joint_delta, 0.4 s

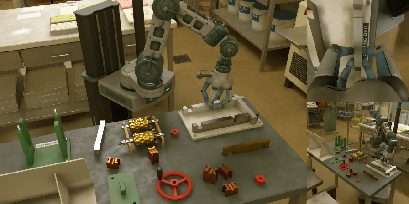R joints 20 -57 9 123 6 57 -70, 444 88 42, -9 -15 -98, -22 97 -12, 30, tips 0 -24 157, 25 0 157, 0 25 157, -25 0 157. Torso joints 578. Base. Camera 1043 -877 817, -58 59 -56, 73 68 -5

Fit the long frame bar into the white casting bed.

R501500502503499496501518t500491500i509500500m500509500r491500500
